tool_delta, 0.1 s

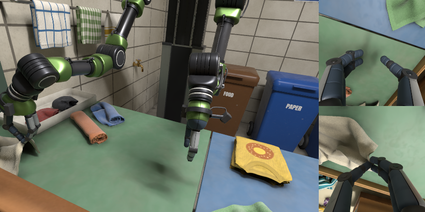R -402 369 476, -7 100 -1, 99 7 8, 0, tips 0 -9 146, 12 4 147, -12 4 147. L 117 323 411, 0 100 0, -16 0 -99, 39, tips 0 29 145, 12 -28 147, -12 -28 147. Base. Camera 1273, 4 43 90, 100 -8 0

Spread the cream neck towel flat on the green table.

R487523448508499482500t500513495i500491496m500489495 Lt500500500i500500500m500500500 B500500500
